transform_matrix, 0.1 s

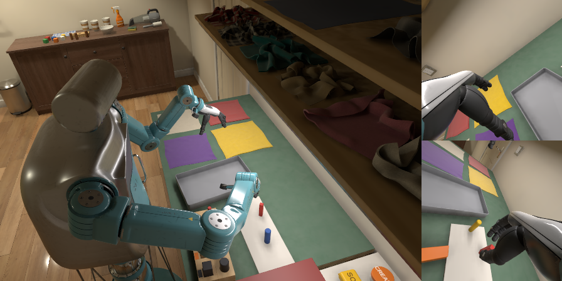R 532 13 124, 0 0 -100, 59 81 0, 34, tips 15 22 125, 21 71 125, 4 71 125. L 460 360 243, 0 0 -100, -97 -26 0, 96, tips 15 12 123, 21 -106 124, 4 -106 125. Base. Camera 265 -756 1033, 13 79 -60, 98 -20 -6
right matrix: -0.810 0.587 -0.004 0.532 0.587 0.810 0.000 0.013 0.004 -0.002 -1.000 0.124; gripper: 0.034; thumb: 0.015 0.022 0.125; index: 0.021 0.071 0.125; middle: 0.004 0.071 0.125
left matrix: 0.261 -0.965 0.000 0.460 -0.965 -0.261 -0.005 0.360 0.005 0.001 -1.000 0.243; gripper: 0.096; thumb: 0.015 0.012 0.123; index: 0.021 -0.106 0.124; middle: 0.004 -0.106 0.125
base: 0.000 0.000 0.000

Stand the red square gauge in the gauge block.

right matrix: -0.738 0.675 0.002 0.565 0.675 0.738 -0.005 0.016 -0.005 -0.002 -1.000 0.120; thumb: 0.015 0.022 0.124
left matrix: 0.261 -0.965 0.001 0.460 -0.965 -0.261 -0.006 0.360 0.006 0.001 -1.000 0.243
